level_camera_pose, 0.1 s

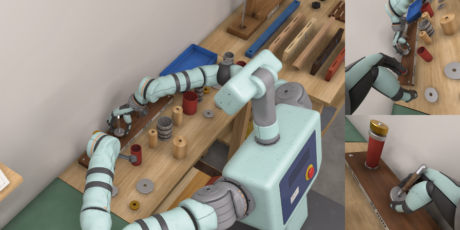R -151 1306 1162, -6 95 -29, -98 0 21, 34, tips 13 17 104, 18 65 105, 4 64 105. L -151 1187 935, 0 100 0, 9 0 -100, 48, tips 13 -9 104, 18 -69 105, 3 -70 105. Base. Camera 1350, 2 72 69, 100 -3 0
R462827541494595471402500521034t500500500i500500500m500500500 L462797484500600500509500400048t500500500i500500500m500500500 B500500500

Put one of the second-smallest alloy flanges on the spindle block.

R462829541494596471402500521034t500499500i500501500m500501500 L462797484500600500509500400049t501500500
